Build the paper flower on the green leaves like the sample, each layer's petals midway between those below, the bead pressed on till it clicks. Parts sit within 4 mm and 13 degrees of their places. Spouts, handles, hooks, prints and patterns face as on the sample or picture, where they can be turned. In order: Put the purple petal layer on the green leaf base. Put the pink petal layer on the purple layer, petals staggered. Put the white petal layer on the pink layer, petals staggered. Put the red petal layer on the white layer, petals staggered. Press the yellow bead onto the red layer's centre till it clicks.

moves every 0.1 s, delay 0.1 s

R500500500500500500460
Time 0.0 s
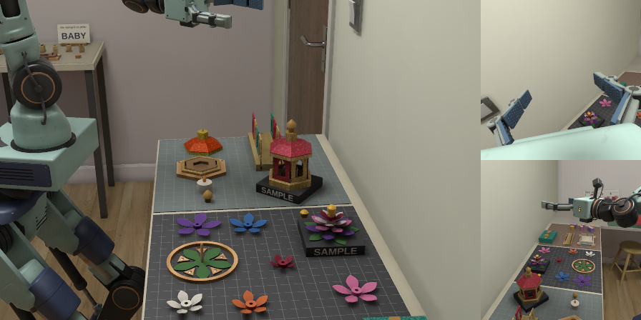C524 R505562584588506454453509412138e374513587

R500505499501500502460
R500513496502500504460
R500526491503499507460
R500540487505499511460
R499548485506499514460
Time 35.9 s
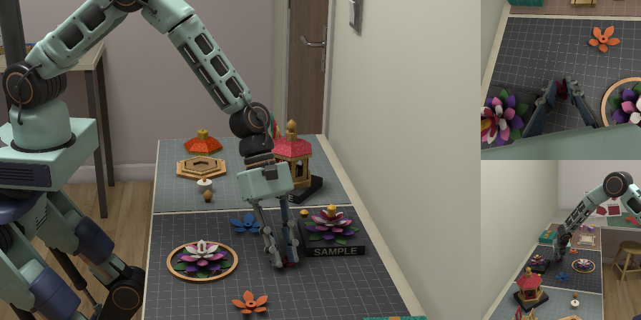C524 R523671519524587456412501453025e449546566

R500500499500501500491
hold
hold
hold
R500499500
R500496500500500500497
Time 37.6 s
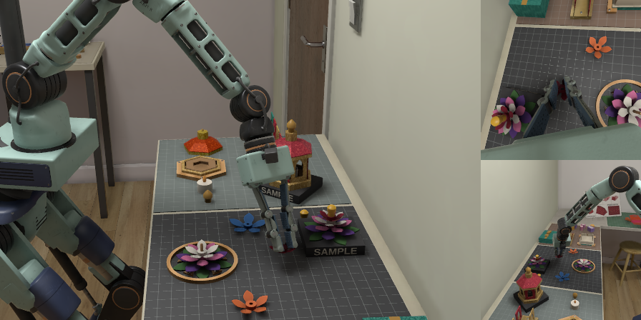C524 R523662519524587456411501454018e445541565

R467494502500494500500
R456493503500493500500
R448492503500492500500
R447493505500491500500
R453494504501492501500
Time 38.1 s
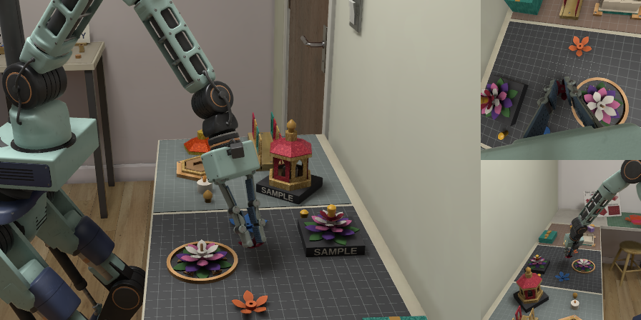C524 R504659519529586459417501444018e433530570

R460496504501493501500
R467500502500496501500
R475504503500498501500
R485505501
hold
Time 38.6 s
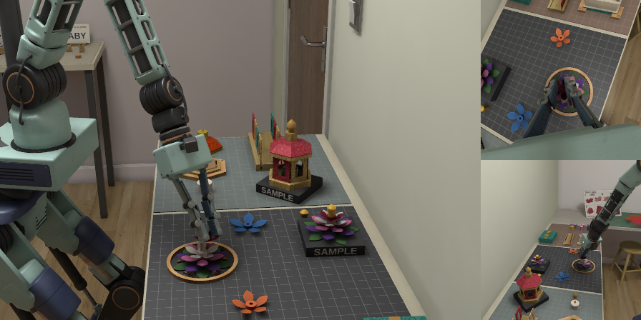C524 R484657521533587463424501435018e423523575

hold
hold
hold
R500501500
R500502501
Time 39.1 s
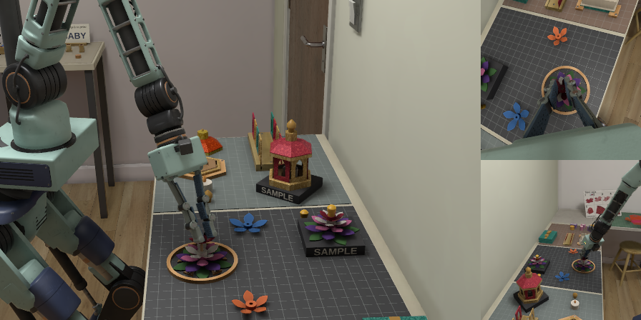C524 R483658521533587462424501435018e421523572

R499504501
R499506500
R500506500
R500505499
R500505500
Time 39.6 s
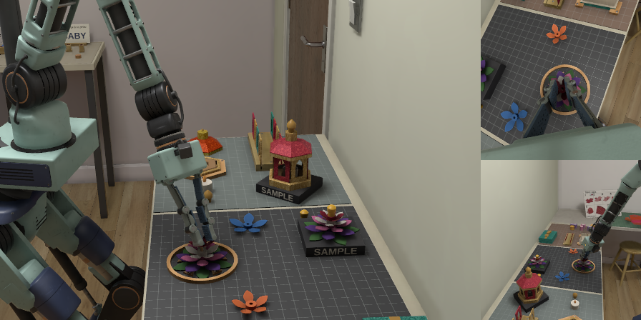C524 R483660521533587462424500435018e422524569

R500506500
R500506500
R500506500
R500505500
R500505500
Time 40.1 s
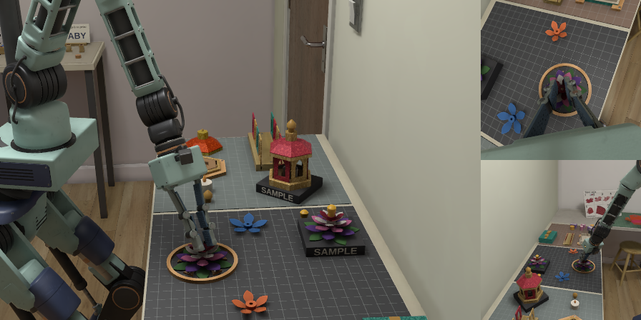C524 R483663521533587462424501435018e422525565

R500500500
hold
R500500500
hold
hold
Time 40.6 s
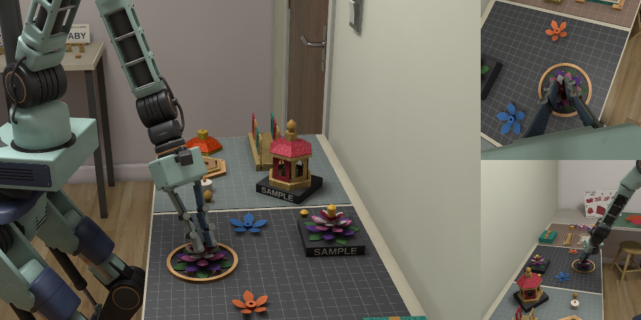C524 R483664521533587462424501435018e422526565

hold
R500500500500500500506
hold
hold
hold
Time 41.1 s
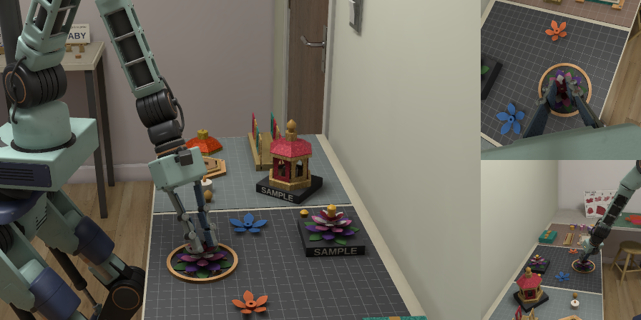C524 R483664521533587462424501435024e422526565

R500498500
R501491501
R503485503500500500508
R508485507500498500500
R516490512500494500500
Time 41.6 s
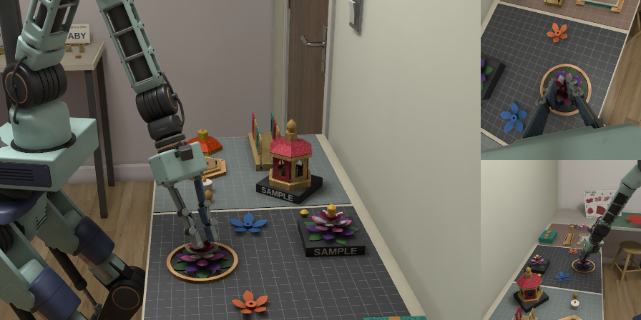C524 R483660521533587462424501435025e422524570

R527497520500489500500
R536501528500486500500
R541502532500485500500
R543501534500484500500
R544502535500483500500e523510524
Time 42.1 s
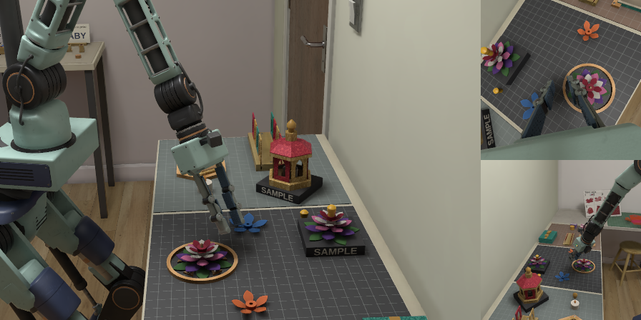C524 R498658534540587470439501421032e427525577

R544501534500484500500e525512530
R544501534500484500500e523513529
R544501534500483499500e520514521
R543501533500483499500e518514515
R541502532500485499500e517514512
